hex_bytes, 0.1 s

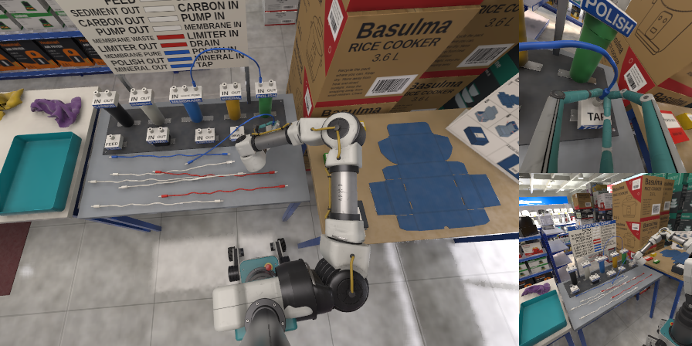R 68 886 596, 32 41 85, 94 -4 -34, 5, tips 0 -12 197, 3 7 196, -4 6 196. Base. Camera 1736, 0 93 36, 100 0 0

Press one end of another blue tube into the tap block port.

7D17FE80E800800800B0C800800800800800800800800800800800800
